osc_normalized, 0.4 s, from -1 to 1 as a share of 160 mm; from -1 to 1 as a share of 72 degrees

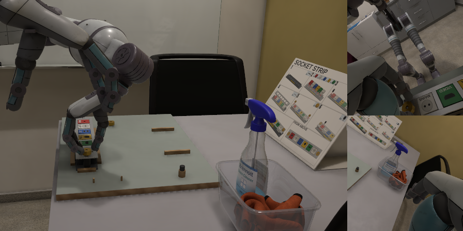R 614 -324 312, 0 0 -100, 100 0 0, 119, tips 21 -14 152, 30 130 154, 6 130 155. L 660 28 85, -1 1 -100, 99 15 -1, 20, tips 22 -37 153, 34 -77 155, 8 -77 155. Base. Camera 638 -946 487, 24 92 -31, 97 -24 5

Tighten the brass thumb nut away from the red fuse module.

[0.000, 0.000, 0.000, 0.000, 0.000, 0.000, -1.00, 0.000, 0.000, 0.000, 0.000, 0.000, 0.000, 0.000, 0.000, 0.000, 0.000, 0.006, 0.002, 0.003, 0.006, 0.659, 0.47, -0.001, 0.014, 0.000, -0.001, -0.022, 0.000, 0.000, -0.022, 0.001, 0.000, 0.000, 0.000]
